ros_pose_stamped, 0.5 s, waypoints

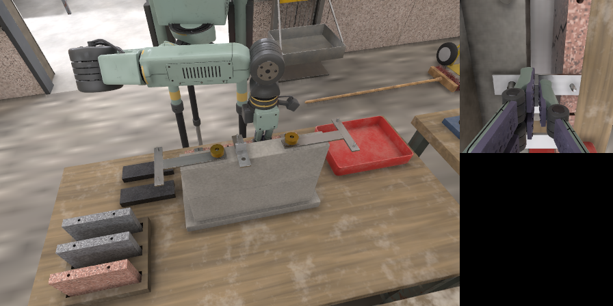R 528 211 169, 0 0 -100, -96 -27 0, 3. Base. Camera 1032 190 711, -66 -8 -75, -8 100 -4
pose: {position: {x: 0.5277, y: 0.2113, z: 0.1694}, orientation: {x: 0.796, y: -0.606, z: 0.000, w: 0.001}}
gripper: {position: 0.0032}
base: {forward: 0.0000, left: 0.0000, turn_left: 0.000}

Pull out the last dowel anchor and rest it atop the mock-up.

pose: {position: {x: 0.5389, y: 0.2105, z: 0.2889}, orientation: {x: 0.796, y: -0.606, z: 0.000, w: 0.001}}
gripper: {position: 0.0000}
base: {forward: 0.0000, left: -0.0002, turn_left: 0.000}
